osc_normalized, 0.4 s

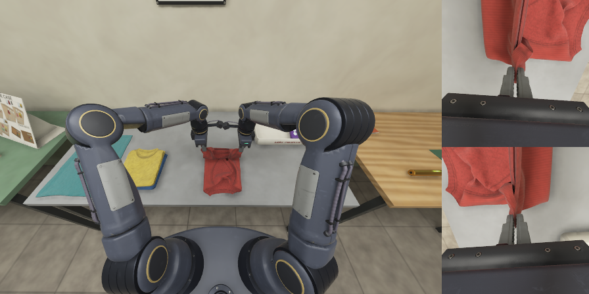R 511 -99 144, 0 5 -100, 100 2 0, 4. L 516 83 144, 0 -5 -100, -100 -2 0, 5. Base. Head 0 50. Camera 51 0 709, 64 0 -77, 0 -100 0

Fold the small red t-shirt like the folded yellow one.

[-0.131, 0.002, -0.040, 0.000, 0.000, 0.000, 0.97, -0.142, -0.007, -0.041, 0.000, 0.000, 0.000, 1.00, 0.000, 0.000, 0.000, 0.000, 0.000]
